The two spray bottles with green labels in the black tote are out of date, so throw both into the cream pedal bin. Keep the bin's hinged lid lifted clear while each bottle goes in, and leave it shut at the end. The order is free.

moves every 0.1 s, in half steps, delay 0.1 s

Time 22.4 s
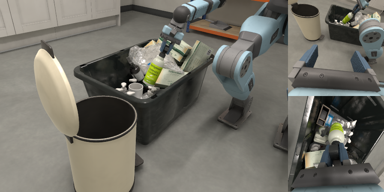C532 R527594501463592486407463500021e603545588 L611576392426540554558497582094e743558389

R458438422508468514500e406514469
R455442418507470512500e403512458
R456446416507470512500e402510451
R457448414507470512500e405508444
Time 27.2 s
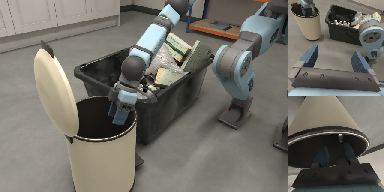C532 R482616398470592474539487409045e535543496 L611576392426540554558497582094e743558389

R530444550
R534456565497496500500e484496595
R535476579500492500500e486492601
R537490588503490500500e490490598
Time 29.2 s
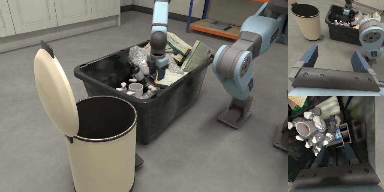C532 R522622490508599515567507426045e530524567 L611576392426540554558497582094e743558389

R514524525505502481500
R508516514503502488500
hold
R500502500
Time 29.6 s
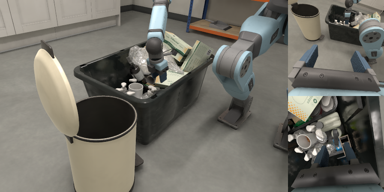C532 R526628496523595519565499424045e531526567 L611576392426540554558497582094e743558389

hold
R500500500
R500502500500500500497
R501510502
R502522503500502503500
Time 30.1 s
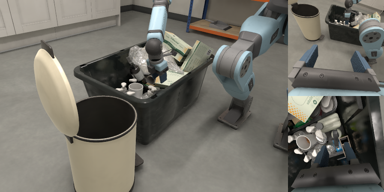C532 R526629496524595520565499424045e531526566 L611576392426540554558497582094e743558389

R505540506500504503500
R507556510498506504500
R510564510498506504500
R510564510498504504500
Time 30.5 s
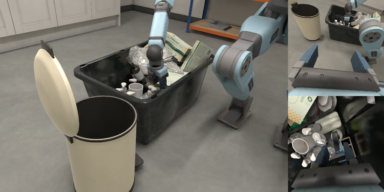C532 R527639498522596518562500422042e534530565 L611576392426540554558497582094e743558389

R509558508500502503500
R509550508500502503500
R508540507
R505532506
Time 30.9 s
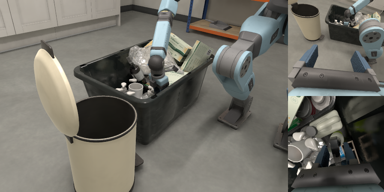C532 R529651500521596517561501421042e539537562 L611576392426540554558497582094e743558389

R505522504
R502514503
hold
hold
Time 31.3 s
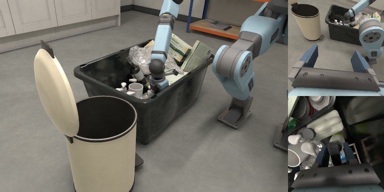C532 R530656501521596517561501421042e541540560 L611576392426540554558497582094e743558389

R502500499500500500460
R500500500500500500460
R500500500500500500460
R500500500500500500460
hold
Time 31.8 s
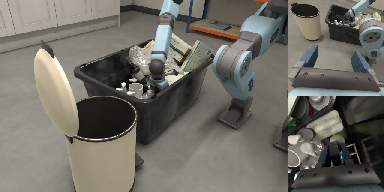C532 R530656501521596517561501421022e541540560 L611576392426540554558497582094e743558389

hold
hold
hold
R500494500
